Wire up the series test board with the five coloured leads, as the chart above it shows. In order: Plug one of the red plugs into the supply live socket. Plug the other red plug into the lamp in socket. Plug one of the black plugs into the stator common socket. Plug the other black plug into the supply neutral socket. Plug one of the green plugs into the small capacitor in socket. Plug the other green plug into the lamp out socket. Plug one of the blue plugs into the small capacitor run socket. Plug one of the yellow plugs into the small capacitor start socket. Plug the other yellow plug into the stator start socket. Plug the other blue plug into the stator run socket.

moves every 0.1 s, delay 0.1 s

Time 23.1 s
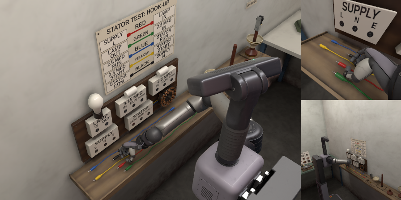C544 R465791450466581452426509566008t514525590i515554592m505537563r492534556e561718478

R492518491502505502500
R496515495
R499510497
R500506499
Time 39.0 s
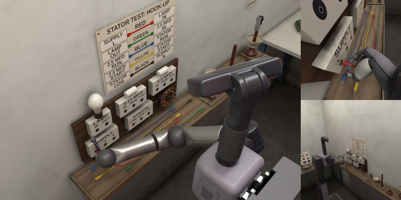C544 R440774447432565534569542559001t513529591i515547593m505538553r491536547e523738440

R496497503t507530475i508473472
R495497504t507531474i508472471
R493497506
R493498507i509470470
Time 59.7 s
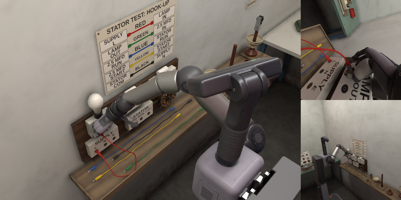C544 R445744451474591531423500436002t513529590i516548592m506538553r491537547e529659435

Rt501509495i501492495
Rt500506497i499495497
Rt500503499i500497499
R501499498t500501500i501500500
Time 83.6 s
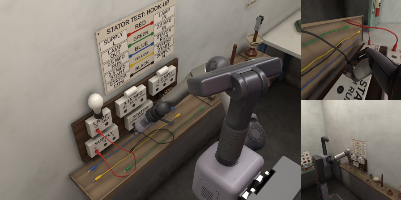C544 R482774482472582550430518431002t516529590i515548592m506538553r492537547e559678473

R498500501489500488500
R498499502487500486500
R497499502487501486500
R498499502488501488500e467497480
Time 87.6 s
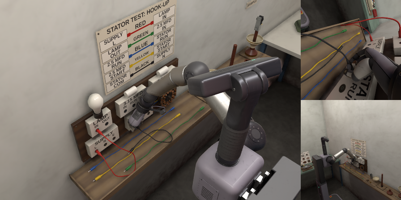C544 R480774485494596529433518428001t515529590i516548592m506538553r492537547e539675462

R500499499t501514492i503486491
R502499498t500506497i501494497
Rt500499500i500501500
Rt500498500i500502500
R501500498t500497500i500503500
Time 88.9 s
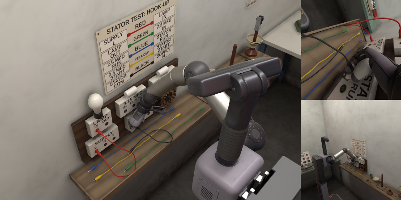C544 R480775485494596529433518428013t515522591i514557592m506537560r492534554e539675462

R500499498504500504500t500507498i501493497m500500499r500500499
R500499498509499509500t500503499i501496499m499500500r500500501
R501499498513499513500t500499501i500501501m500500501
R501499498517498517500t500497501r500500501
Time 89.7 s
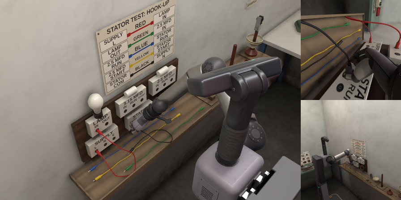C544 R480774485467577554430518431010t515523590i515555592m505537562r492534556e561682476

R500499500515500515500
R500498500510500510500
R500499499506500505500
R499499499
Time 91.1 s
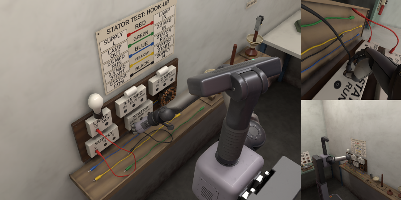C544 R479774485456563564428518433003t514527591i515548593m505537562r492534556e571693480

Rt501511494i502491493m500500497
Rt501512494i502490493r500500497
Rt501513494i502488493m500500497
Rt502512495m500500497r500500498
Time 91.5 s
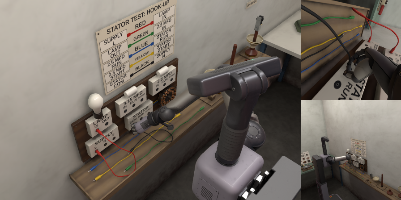C544 R479774485456563564428518433002t514527589i517547591m505537560r492534553e571693480

Rr500500498
Rt503508497i501491495m500500497r500500498
Rt502505499i500494497r500500498
Rm500500498r500500498
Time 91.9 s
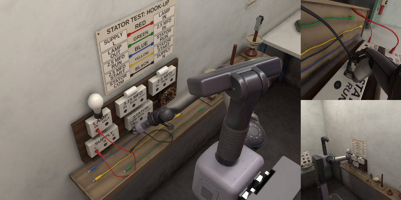C544 R479774485457563564428518433002t515528590i518547592m505537556r492534551e571693480

Ri498494496m500500498r500500498
R500499499m500500498r500501498
R500499500t502509496i502491495m500501498
R499498501t502511495i502489494
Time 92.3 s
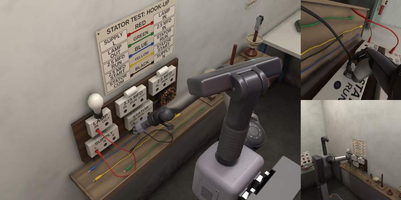C544 R479774485456563564428518433003t514527590i515548592m505537554r492534549e571693480

R498498502t502511494i502489493r500501499
R498498502t501513494i501487492
R497499502t502513494r500501499
Rt502515493i500485490
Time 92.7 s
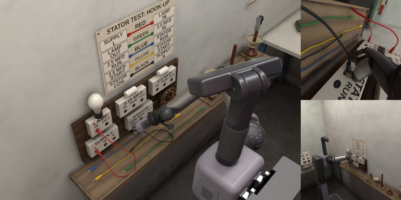C544 R479773485456563564428518433002t515528590i518547592m505538553r492535547e571692480

Rt503517491i502483488
Rt503519489i503481486
Rt503521488i504480485
Rt503521487i504480484
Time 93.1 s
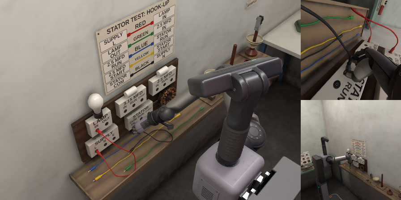C544 R479773485456563564428518433003t515528590i516547592m505538553r492536547e570692480

hold
hold
R498499504t504528478i507474476
R497498505t504530476i507473473
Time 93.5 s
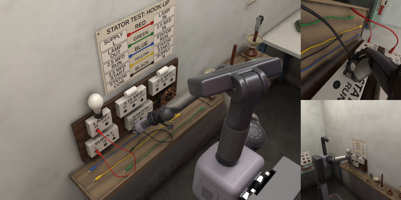C544 R479773485456563564428518433003t516528591i516547592m505538553r492536547e570692480

R496499507t505530475
R494499509i508472472
R494500510
R494500509
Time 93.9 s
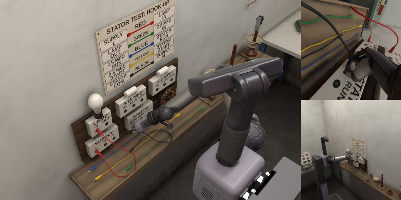C544 R478773486456563564428518433002t517530591i515549592m505538553r492536547e570692480

R496500508
hold
hold
Rt501527477
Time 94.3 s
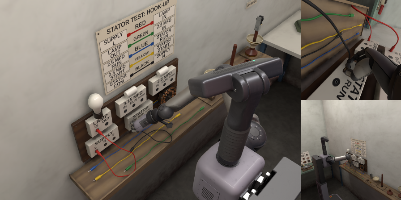C544 R478773487456563564428518433001t519531590i515550592m505538553r492536547e570692480

hold
hold
R499500501t499516490i504481489
R501499498t500500499i500499500
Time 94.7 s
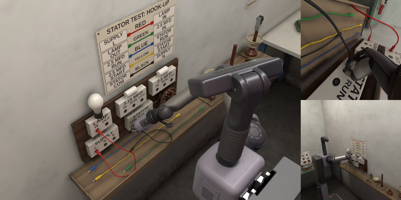C544 R478773487456563564428518433001t519531590i515550592m505538553r492536547e570692480

R501499498t500499500i500501500
R501499498t500497500i499503500
Rt500496500i499504500
Rt499492500i499508499m500499502r500499502
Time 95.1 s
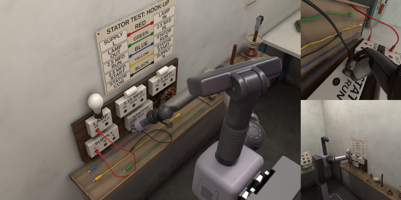C544 R478773487456563564428518433004t519529590i515552592m505538553r492536547e570692480

Rt497493500i499506499m500499506r500499504
Rt496496500i500503499m500498506r500498505
Rm500499506r500499505
Rt498500500i500499500m500500504r500499505
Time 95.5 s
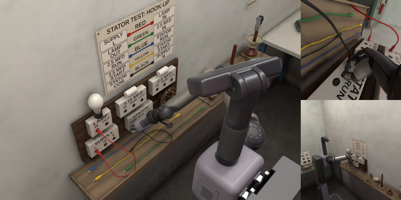C544 R478773487457563564428518433013t516522590i514558591m505536559r492534552e570692480

Rm500501503
Rt499500500
R500498498t499503499i500497499
R500496498t500513495i502488494m500500499r500501499
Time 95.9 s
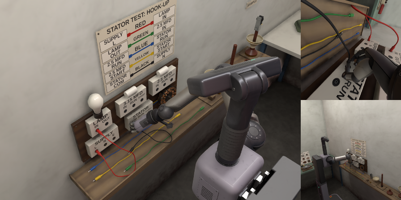C544 R478773487456563564428518433012t515522590i514557591m505537562r492533555e570691480

R503492494t500505499i501495498m500500501r500501500
R508486488t502514494i503487494m500500498r500500498
R516481481497502500500t500498502i500500502m500500501r500500501
R524477476491506499500t500494503i498506504
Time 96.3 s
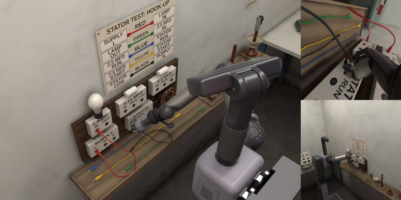C544 R480769484457563564427517434000t515534586i518545587m505537561r492534554e572688479

R529478480483510497500
R527482489476515495500
R523487499472518494500
R520489504470519494500
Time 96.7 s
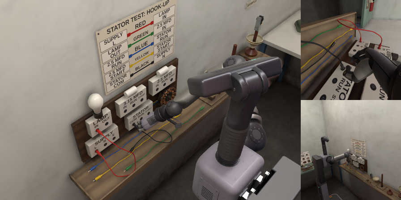C544 R489763479466576555420508440007t515525590i515554592m505536562r492534555e577680477

R519491507470520495500
R518491507470521495500
R517494507471522495500
R514498506471522496500
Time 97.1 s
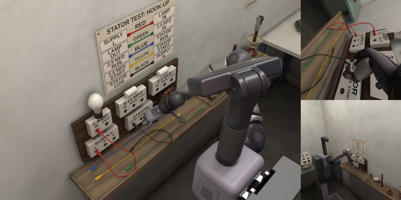C544 R497761481484595527407494464008t515525590i515554592m505536562r492534555e578668472

R510503505471522496500
R506508504471523496500
R502513503472523496500
R498518502472523497500
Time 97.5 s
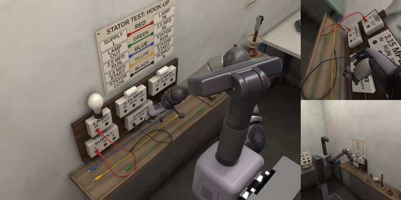C544 R500763481491600500401491489008t515525590i515554592m505536562r492534555e574666470

R496522501473523498500e481516508
R494524501473524498500e482520509
R494525501473524498500
R493525500473525499500
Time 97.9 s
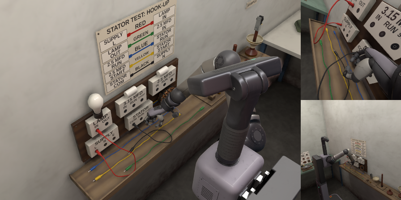C544 R498771481489594467403496522008t515525590i515554592m505536562r492534555e567673473

R492527499473525499500
R489530497474525500500
R483531493477522500500
R475531488482517500500
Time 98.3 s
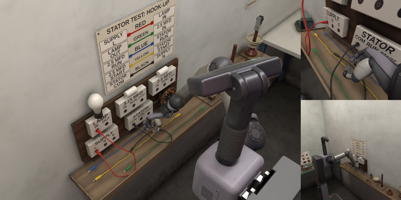C544 R495779480478582447411507546008t515525590i515554592m505536562r492534555e564680476

R471528484488512500500
R470524483493507500500
R475519486496505501500e485524500
R482513490e489516499
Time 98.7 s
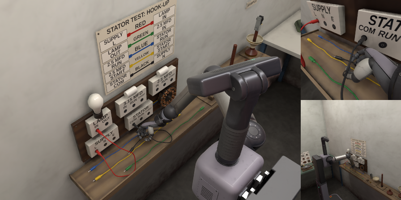C544 R485789475470573439419515557008t515525590i515554592m505536562r492534555e558694478

R489507494
R495503496500501500500
hold
hold
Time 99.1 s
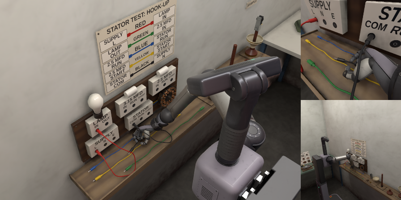C544 R482791473469572438420515558008t515525590i515554592m505536562r492534555e556697478

hold
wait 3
R498500499
R496501498500501500500
R491503496500502500500
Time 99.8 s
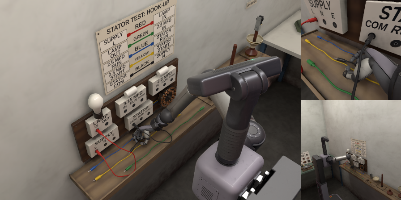C544 R482792473469572439420515558008t515525590i515554592m505536562r492534555e556697478

R486504495501503501500
R482505494501505501500
R481507493501505501500
R483508492
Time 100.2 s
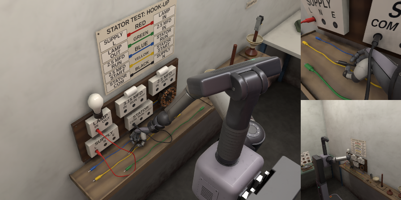C544 R477793472466573440422514561008t515525590i515554592m505536562r492534555e556700478

R487509493
R492508495
R495507498
R497505499
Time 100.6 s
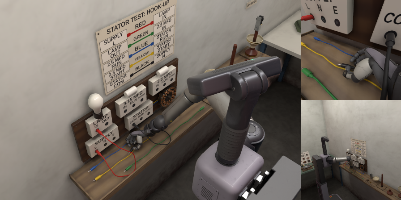C544 R473796470464573441423513563008t515525590i515554592m505536562r492534555e555706478

R499505499500501500500
R499505499
hold
hold
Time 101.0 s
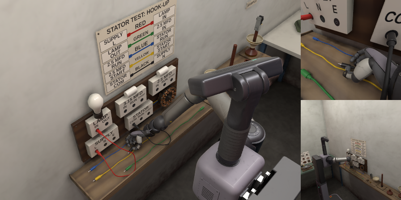C544 R472796471463573442424512564008t515525590i515554592m505536562r492533554e555707478

Rr500501502
R500504498
Rr500501503
hold
R500502498
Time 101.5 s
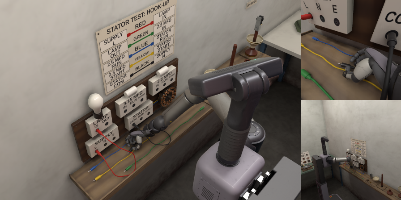C544 R472796471463573443424512564008t515525590i515554592m505536562r492533554e555708478

hold
R498500499500500499500r499502503
R498500500501500498500e496497499
R499501498503500497500r500502503e494493498
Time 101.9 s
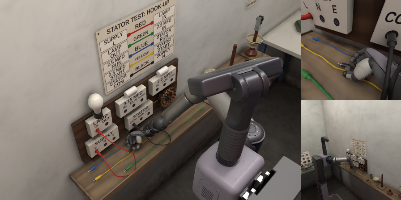C544 R472796471464574443424513564008t515525590i515554592m505536562r491534556e555707478

R501502496504499496500
R502503496r500501501
hold
Rr500501500
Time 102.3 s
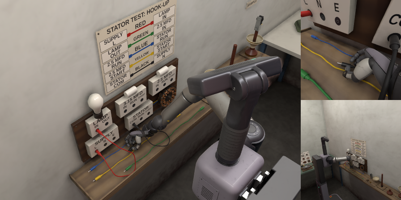C544 R472797471467577446424512564008t515525590i515554592m505536562r491535558e553705477

hold
Rr501500500
hold
Rr501500499
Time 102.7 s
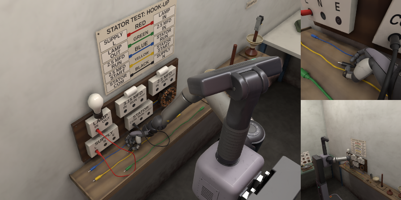C544 R472797471467577446424512564008t515525590i515554592m505536562r491535558e553705477

Ri500499500r500499498
Rt500504499i501495498m500500499
R502501497t501510496i502490495m500500498r500500497
R501499497499501500500t502515493i503486492m500500497
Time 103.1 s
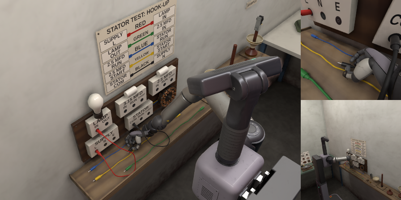C544 R472797471467577446424512564005t515527590i515552591m505536562r491535556e553705477

R499498498500503501500t499498501i499503502m500500501r500499500
R497498500500505502500t499497501i499504502r500499500
R496498502501507503500t499496501i497505502r500499501
R497500503501506503500
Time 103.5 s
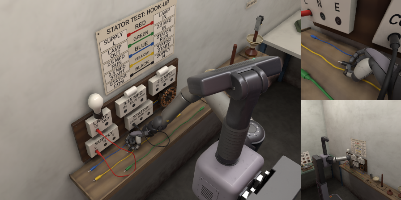C544 R472797471465577446426512566003t515528590i516551591m505536562r491534555e551703476

R498502502502505502500t500499500i499500500
R499503500
R500503499
hold
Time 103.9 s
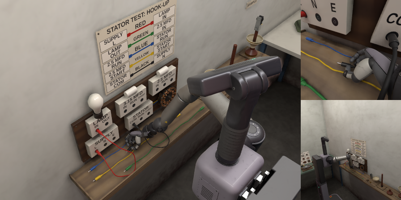C544 R471797472460576450429509570007t514525590i515553592m505536562r491534555e547701474

Rt500501500
hold
R500502499499500500500
hold
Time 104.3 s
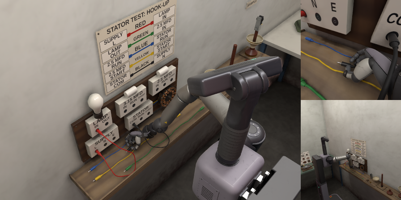C544 R471797472459577451430508571006t515526590i515553592m505536562r491534555e546701474

Rr501500501
hold
hold
hold
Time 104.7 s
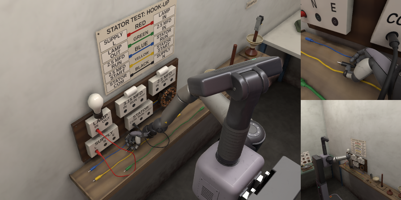C544 R471797472459577450430508571006t515526590i515553592m505536562r492533555e546701474

hold
R501503499t500504500i501495500
R501504499r500501500
R501505499i501495500
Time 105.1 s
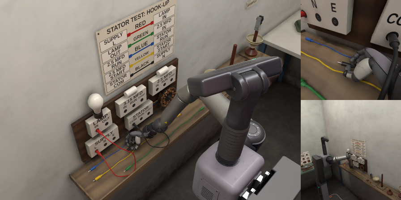C544 R471797472459577451430508571004t515528590i515551592m505536562r492533555e546701474

Rt500498500i500495500
Rt500501498i500497498
Rt501507496i502492495m500500498r500500499
R501505498t502513493i503488492m500500497r500500497
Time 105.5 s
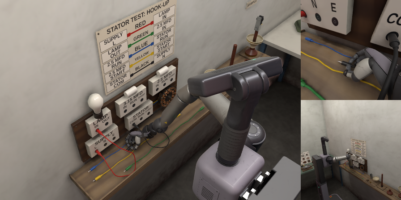C544 R471797472459577451430508571002t515527590i515548592m505536562r492534554e546701474

Rt501514493
Rm500500497
Rt501514493m500500497r500500498
Rt501516492i503486491r500500498e506506503
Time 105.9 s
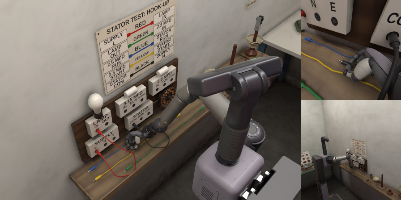C544 R470797472459577451430507571002t515528590i515548592m505537559r491534552e546701474

Rt501517491i503485490m500500497r500500498e510509505
Rr500500498e512510506
R503503497m500500498r500501498
R504501498m500500498r501501498
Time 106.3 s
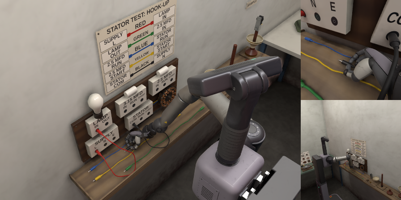C544 R470797472459577451430508571001t515528591i516548592m505537555r491534550e549703475

R508496499i503484490r500501498
R513491501
R520485505m500501499r500501499
R527481509t501512494i502489493r500501499
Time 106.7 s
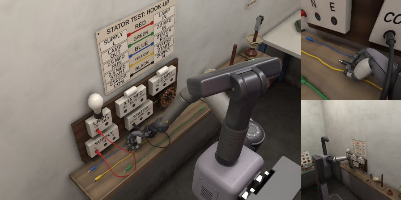C544 R473796473459576450430509571001t515529591i515548592m505537554r491535548e552701477

R533478513t501508496i502492495m500501499
R537477515498500499500r500501499e551488511
R538476514494501498500e571504511
R537475514490502497500e589526506
